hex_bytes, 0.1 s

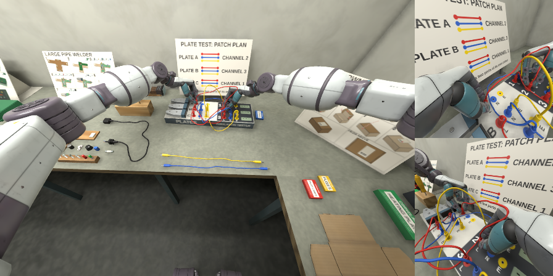R 107 497 634, -49 85 -18, -34 0 94, 0, tips 20 48 153, 24 71 155, 9 56 80. L -73 501 705, 45 85 -26, -50 0 -86, 0, tips 24 -46 153, 24 -71 154, 9 -56 78. Base. Camera 1352, 0 78 63, 100 0 0

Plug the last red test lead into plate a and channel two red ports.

800800800800800800FFF800800800800800800800800800800800800800800800FFF800800800800800800800800800800800800
